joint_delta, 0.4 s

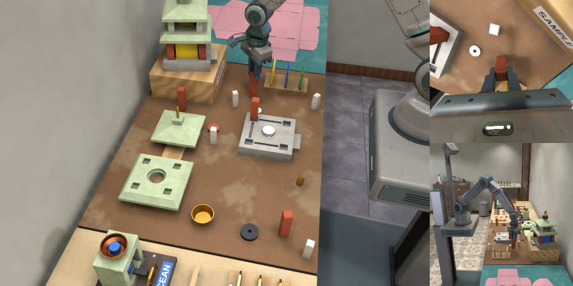R joints 30 43 10 103 -12 35 -57, 537 -196 101, 0 -1 -100, 69 -72 0, 21. Torso joints 585. Base. Camera 383 860 873, 18 -67 -72, -96 -26 0

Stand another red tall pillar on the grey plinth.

R450417468622543457636490 B500500500
